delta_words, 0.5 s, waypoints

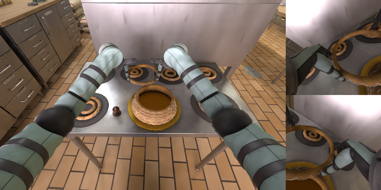R 79 405 538, -25 97 4, 12 -1 99, 53, tips 13 -6 105, 13 83 105, 5 37 62. L -76 406 539, 25 97 4, 12 1 -99, 51, tips 10 4 105, 11 -83 106, 5 -37 55. Base. Head 0 33. Camera 516, 0 72 69, 100 0 0

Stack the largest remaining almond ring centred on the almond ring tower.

R left 1 up 1 near 1 tipaway 0 close 2t507502501i501498501m500500500 L right 4 up 2 near 1 tipaway 0 close 15t506493502i502507502m500499498 B383455500
